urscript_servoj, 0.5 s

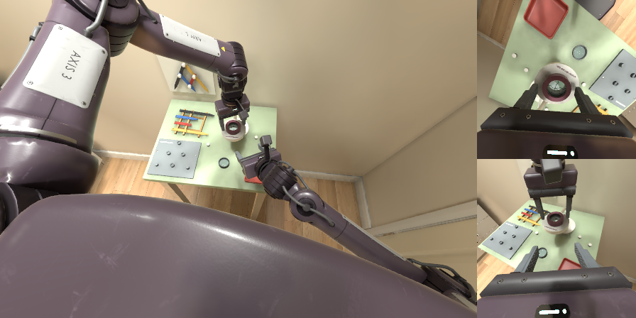R joints 21 29 -69 113 5 -47 -144, 444 89 194, 63 52 -58, 64 -77 0, 72. L joints 101 20 -139 76 -48 20 -172, 561 188 155, 0 0 -100, -61 79 0, 74. Torso joints 867. Camera 118 21 759, 45 15 -88, 31 -95 0
servoj([0.3628, 0.5045, -1.2079, 1.9640, 0.0951, -0.8193, -2.5120]) # right
rq_move(88) # right
servoj([1.7695, 0.3448, -2.4231, 1.3327, -0.8302, 0.3480, -3.0089]) # left
rq_move(83) # left
set_torso([0.867])

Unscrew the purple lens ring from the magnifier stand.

servoj([1.7376, 0.3344, -2.4289, 1.3073, -0.8125, 0.3398, -3.0120]) # left
rq_move(176) # left
